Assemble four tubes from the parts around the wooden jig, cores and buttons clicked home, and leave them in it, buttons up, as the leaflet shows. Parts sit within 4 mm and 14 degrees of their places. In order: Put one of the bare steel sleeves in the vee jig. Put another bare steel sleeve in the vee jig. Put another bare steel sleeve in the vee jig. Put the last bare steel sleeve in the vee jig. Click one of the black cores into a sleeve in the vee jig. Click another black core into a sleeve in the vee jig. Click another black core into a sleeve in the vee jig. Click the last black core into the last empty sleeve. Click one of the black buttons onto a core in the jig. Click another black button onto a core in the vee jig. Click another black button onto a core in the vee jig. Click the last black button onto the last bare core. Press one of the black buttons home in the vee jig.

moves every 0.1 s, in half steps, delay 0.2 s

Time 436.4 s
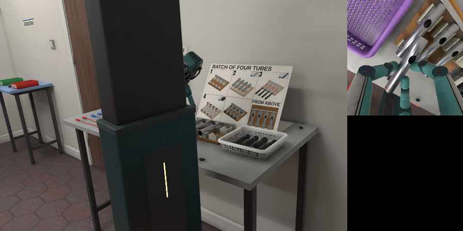C517 R507594538503600498583497445028t500475653i518511652m482511651e470543486

R600502466511514511500
R596508468509514509500
R590514469509514509500
R570516474507510507500
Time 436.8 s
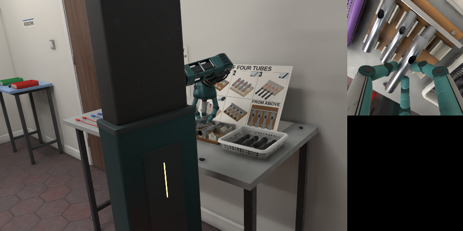C517 R529595531493600507576509436028t500475653i518511652m482511651e485537486

R549514482504506504500
R523510492
R506502498500502500500
hold
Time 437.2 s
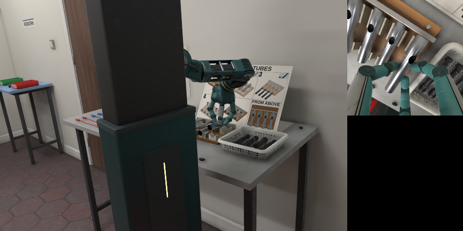C517 R542598526489599512572516432028t500475653i518511652m482511651e500529486

hold
hold
hold
R500522502506498503500
